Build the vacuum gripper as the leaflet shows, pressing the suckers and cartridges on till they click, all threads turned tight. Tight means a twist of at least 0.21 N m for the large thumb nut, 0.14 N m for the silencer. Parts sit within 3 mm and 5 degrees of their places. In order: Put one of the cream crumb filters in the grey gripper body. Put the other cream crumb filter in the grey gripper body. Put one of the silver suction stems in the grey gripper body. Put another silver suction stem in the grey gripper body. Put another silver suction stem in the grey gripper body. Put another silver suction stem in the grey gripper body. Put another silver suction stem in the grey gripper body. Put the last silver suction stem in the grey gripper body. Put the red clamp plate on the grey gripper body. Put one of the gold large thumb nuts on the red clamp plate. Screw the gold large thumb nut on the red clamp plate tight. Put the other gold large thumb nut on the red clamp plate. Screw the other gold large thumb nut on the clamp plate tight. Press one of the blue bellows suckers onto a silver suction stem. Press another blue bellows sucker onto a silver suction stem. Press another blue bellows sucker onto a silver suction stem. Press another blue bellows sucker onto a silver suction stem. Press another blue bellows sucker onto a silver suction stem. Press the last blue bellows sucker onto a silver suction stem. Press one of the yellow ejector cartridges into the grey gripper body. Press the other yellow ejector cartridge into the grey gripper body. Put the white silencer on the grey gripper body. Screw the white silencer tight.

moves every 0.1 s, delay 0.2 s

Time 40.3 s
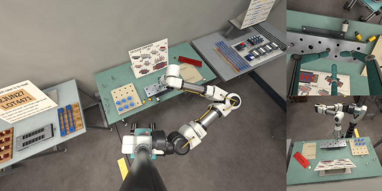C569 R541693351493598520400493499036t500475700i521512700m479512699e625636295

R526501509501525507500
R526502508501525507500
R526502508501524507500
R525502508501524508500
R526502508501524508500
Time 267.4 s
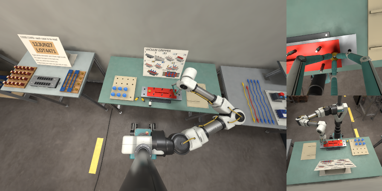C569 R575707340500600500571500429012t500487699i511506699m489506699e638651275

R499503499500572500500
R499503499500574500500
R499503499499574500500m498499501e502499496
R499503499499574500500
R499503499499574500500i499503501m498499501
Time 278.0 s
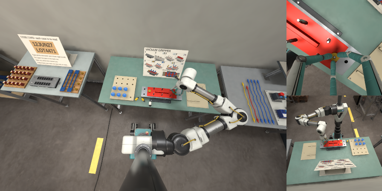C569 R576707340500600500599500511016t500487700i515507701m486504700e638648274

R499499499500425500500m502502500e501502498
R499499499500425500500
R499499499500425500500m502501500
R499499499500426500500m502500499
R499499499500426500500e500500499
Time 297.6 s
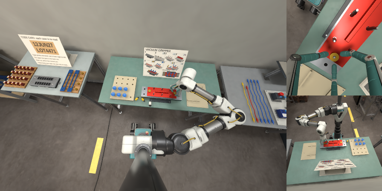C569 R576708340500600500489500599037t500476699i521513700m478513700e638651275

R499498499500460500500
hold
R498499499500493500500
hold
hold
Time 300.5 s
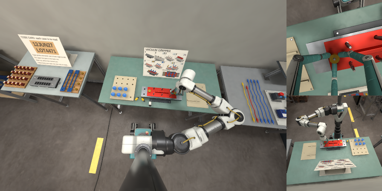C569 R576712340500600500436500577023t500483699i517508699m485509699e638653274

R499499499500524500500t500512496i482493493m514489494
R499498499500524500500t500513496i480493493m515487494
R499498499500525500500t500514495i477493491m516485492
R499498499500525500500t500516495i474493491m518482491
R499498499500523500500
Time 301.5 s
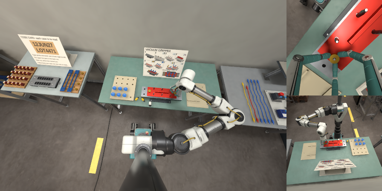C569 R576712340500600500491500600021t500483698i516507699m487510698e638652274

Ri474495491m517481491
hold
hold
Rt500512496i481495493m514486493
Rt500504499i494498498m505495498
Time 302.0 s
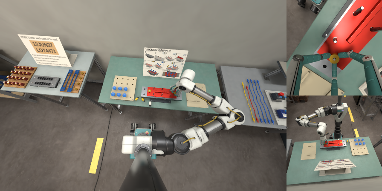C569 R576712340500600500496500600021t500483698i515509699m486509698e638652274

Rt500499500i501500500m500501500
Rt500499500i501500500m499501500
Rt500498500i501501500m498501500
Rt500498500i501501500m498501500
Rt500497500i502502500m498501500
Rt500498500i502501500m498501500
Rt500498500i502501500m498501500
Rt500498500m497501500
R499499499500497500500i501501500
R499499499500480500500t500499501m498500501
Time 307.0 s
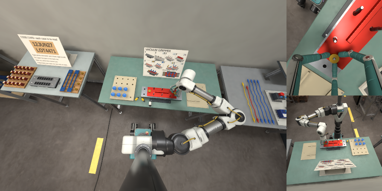C569 R576711340500600500496500600026t500480699i518509699m484511699e638652274

Rm498501500
Rt500498500i501501500m498500500
R498499499500497500500m498500500
R499499499500480500500
R499499499500460500500i500501500
R499499499500444500500
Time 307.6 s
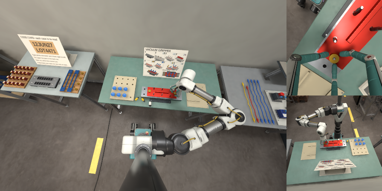C569 R576711340500600500496500600034t500476699i521511699m480512699e638652274

R499499499500441500500e502499496
R498498499500456500500
R499498499500475500500
hold
Rt500502500i498499500m501499500
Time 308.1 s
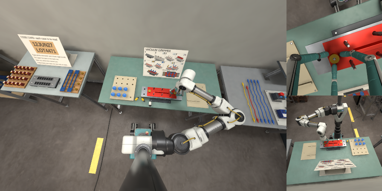C569 R576712340500600500437500578035t500476699i521512699m480512699e638652274

Rt500504500i496497500m503498500
hold
Rt500504500i496498500m503498500
Rt500504500i496498500m503498500
Ri500500499m503498501
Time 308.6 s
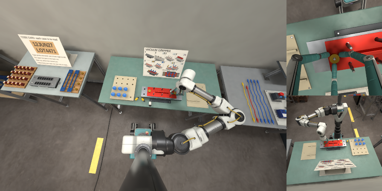C569 R576712340500600500430500572028t500480699i518510699m482511699e638652274

Rt500499501i501500500m503498501
Rt500509497i486492495m512493496
Rt500518493i475485490m522487490
Rt500521492i473485489m524486488
Rt500519493i475485489
R498498499501502500500
R498498499501506500500
R498498499500511500500m524488490
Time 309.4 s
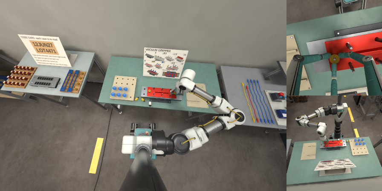C569 R576712340500600500431500572021t500483698i515510699m485508699e638652274

R499498499500516500500
R498498499500519500500
R498498499500522499500t500520493i473485489m524484489
R498498499500524499500t500518494i474487490m521484490
R498498499500525500500t500521492i469487487m524481487
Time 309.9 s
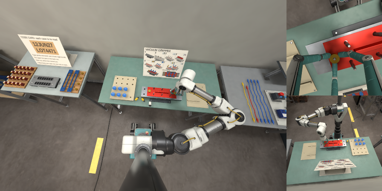C569 R576712340500600500443500582021t500484698i517508699m487510699e638652274

R498498499500525500500t500524491i465487485m526478485
R498498499500524500500t500527489i461487483m528474483
R498498499500523500500i460488483m526473484
R498498499500521500500t500526490i460489483m526472484
R498498499501518500500m526471484
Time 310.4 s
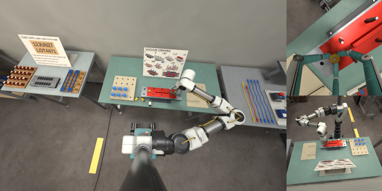C569 R576712340500600500472500596021t500484698i518504699m489512698e638652275

R498498500501513500500i459490482m525470483
R498498500500508500500
Ri459491483m525469483
R498498500500502500500
Ri459492483m525469483
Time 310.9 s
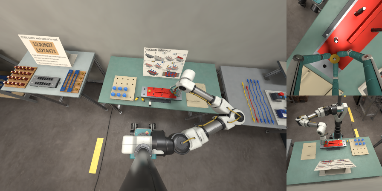C569 R576712340500600500494500600021t500484698i517505699m488511698e638652274

hold
Rm525468483
Rt500513496i480494493m515486493
Rt500501500i502498500m502502500
Rt500499500i503498500m502503500
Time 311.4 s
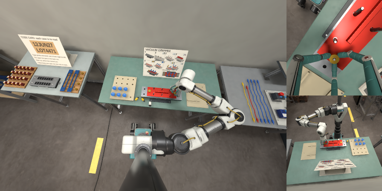C569 R576712340500600500495500600020t500484698i515508699m485508699e638652275

Rt500499500i503499500m501503500
Rt500499500i502500500m500502500
Rt500498500i502501500m499502500
Rt500497500i503501500m498502500
Rt500498499i502501500
Rt500499500i501502500m497501500
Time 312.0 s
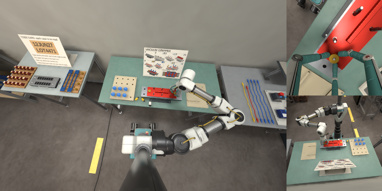C569 R576712340500600500496500600027t500480699i519507699m484512699e638652275

Rt500499500i500503500m497500500
R499499498500489500500t500498501m497499500
R499499498500470500500i500502500
R499499499500451500500e501500498
R499498499500440500500m499500500
R499498499500447500500
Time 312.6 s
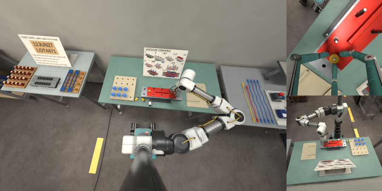C569 R576712340500600500485500599034t500476699i521511699m480512699e638653274

R499498499500465500500
hold
hold
Rt500504500i496498500m504497500
hold
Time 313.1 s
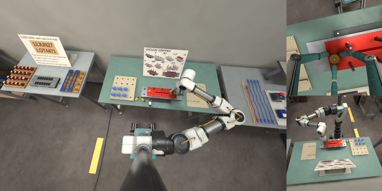C569 R576711340500600500431500572035t500476699i521512699m479512699e638652274

Rt500504500i496498500
Rt500504500i496498500m504498500
Rt500504500i496498500m504498500
Rt500504499i494496498m506497498
Rt500513495i482490493m517490493
Rt500519492i474485488m525486488
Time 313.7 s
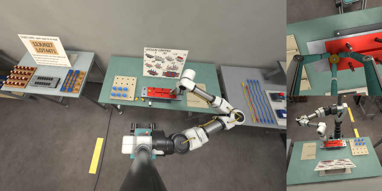C569 R576711340500600499430500572024t500482699i516509700m484509699e638652274

R499499499501502500500i475486489m524487489
R499498499501504500500t500517494m524487490
R499498499500509499500i477485490
R499498499500513499500
R499498499500518500500
R499498499500521500500i475487489
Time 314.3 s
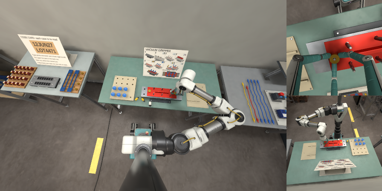C569 R576712340500600500435500576021t500483698i516509699m485509699e638652274

R498498499500523500500
R498498499500524500500i473489489m520484490e500497499
R498498499500525500500t500520493i469489487m523480488
R498498499500525500500t500523491i465489485m525477486
R498498499500524500500t500525490i461489483m527474484
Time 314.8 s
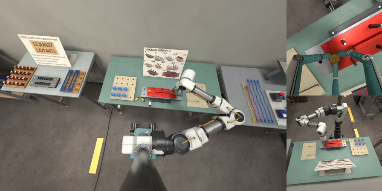C569 R576712340500600500460500591021t500483698i517505699m488512698e638652274

R498498499500522500500i460490483m526472484
R498498500500519500500i461492483m525470484
R500498500500515499500i463495484m525468483
R500498500500511499500i463497484m524466483
Ri462499485m524465483
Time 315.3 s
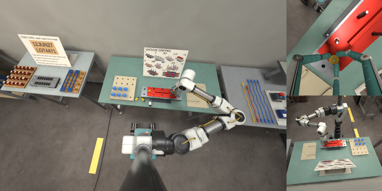C569 R576712340500600499489500599020t500484698i515501698m489514698e638652274

R501498500501503500500i462500485m523463483
hold
Rt501525490i462502485m522461482
hold
Rt501519493i472497489m521472487
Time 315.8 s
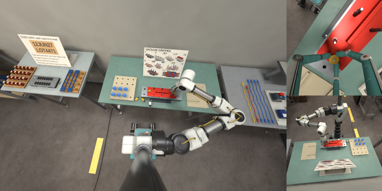C569 R576712340500600500496500600020t500484698i515502698m489514698e638652274

Rt500507498i490500497m507490497
R501498499t500499500i501500500m500501500
Ri501501500m499501500
Rt500499500i500502500m498501500
Rt500498500i500502500m497500500
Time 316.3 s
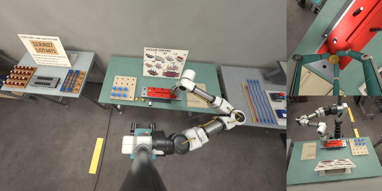C569 R576711340500600500496500600024t500482698i518501698m488515699e638652274

Rt500497500i501502500m497501500
Ri501502500
Rt500500499i500502499
Rt500502500
R499499499500497500500i499500500
R499499499500480500500
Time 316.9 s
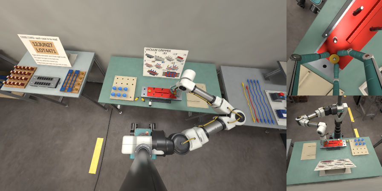C569 R576711340500600500496500600030t500479698i520504698m485516699e638652274

R499499499500460500500
R499499499500444500500
R499498499500440500500e500499499
R499498499500455500500
hold
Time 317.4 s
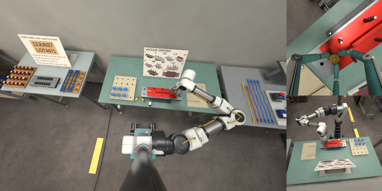C569 R576712340500600500463500593029t500480698i520504698m485516699e638652274

hold
Rt500499501i497505501m498494501
Rt500501501i495504501m500493501
Rt500502501
Rt500503501i500502500m503497500
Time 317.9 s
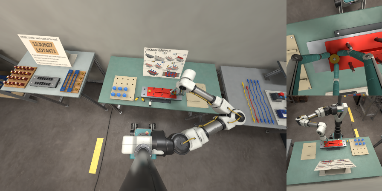C569 R576711340499600500430500572028t500480698i519505699m484515699e638652274

Rt500502499i494498498m505496498
Rt500508497i486494495m512492495
Rt500512495i481490493m517489493
R498499500500503499500m516491493
R498499500500506499500m516491494
R497498501500511500500
R497498501500515500500m516492494
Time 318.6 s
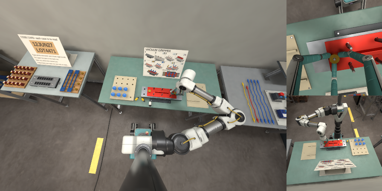C569 R576712340500600500431500572022t500483698i517508699m485509699e638652274

R498498502500520500500t500513496i480492493m518491493
R498498502501523500500t500515495i477492492m520489492
R498498501501524500500t500517494i474492490m521487491
R498498501501525500500t500518494m519486492
R498498501500525500500m518485492
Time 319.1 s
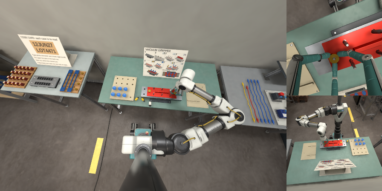C569 R576712341500600499448501585022t500482698i517505699m487510698e637652275

R498498501500525500500t500517494i473495491m517484492
R498498501500523500500m515482492
R498498501501521500500i472498491m514481492
R499498501501518500500i472499491m513480492
R500498501501514500500t500519494i473501492m513478492
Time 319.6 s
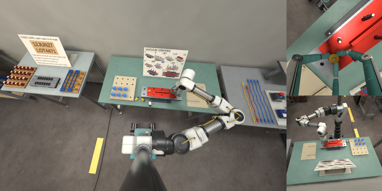C569 R576712341500600499478501598022t500482698i518502698m490512698e637652275

Ri475503492m514477491
Rt500518494i474503492m513475491
hold
Ri474504492m512473491
hold
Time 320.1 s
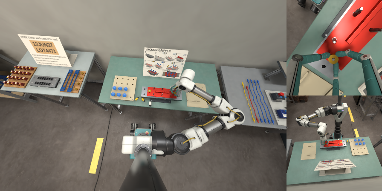C569 R576712341500600500495500600021t500481698i515502698m489512698e638652275

R501498501i474505492m511472491
Rt500509497i488499497m508489496
Rt500501500i500499500m501501500
Rt500499500i501500500m500501500
Rt500499500i501501500m498501500
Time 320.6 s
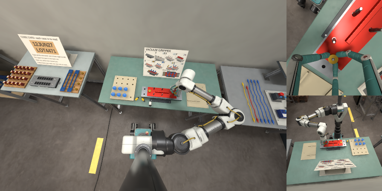C569 R576712341500600500495500600021t500481698i515503698m488511699e638652275

Rt500499500i500502500m497501500
Rt500499500i501502500m497501500
Rt500499499i501502499
Rt500499499
hold
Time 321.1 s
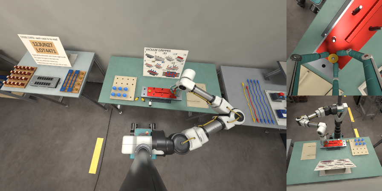C569 R576712341500600500496500600028t500477699i519503699m486513699e638652275

hold
R498498498
R498499496
R499499496500490500500t500500501i501502501m497501500
R499499496500470500500i502505501m496500500e502496495
R499498498500451500500i502506501m495499500e502498496
R499498499500440500500i501505501
